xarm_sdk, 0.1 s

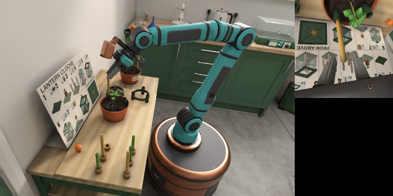R 535 243 235, 56 29 -77, -46 89 0, 32. Camera 282 994 675, 7 -81 -58, -98 -15 10
arm.set_servo_cartesian([535.0, 243.1, 235.2, 179.9, 39.5, -152.8])
arm.set_gripper_position(247)

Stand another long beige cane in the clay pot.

arm.set_servo_cartesian([514.0, 252.2, 253.2, 180.2, 39.8, -151.1])
